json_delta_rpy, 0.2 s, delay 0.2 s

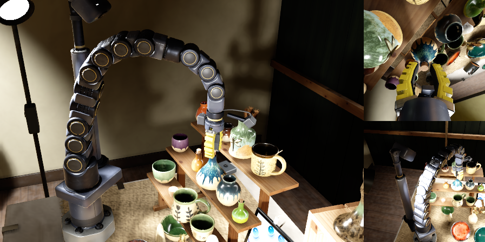R 361 134 330, 0 -1 -100, 0 -100 1, 26. Camera 703 -702 864, -42 79 -45, 89 47 0

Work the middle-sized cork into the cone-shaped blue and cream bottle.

{"arm": {"position": {"x": -0.4, "y": -0.1, "z": 2.4}, "grip": 0.00}}
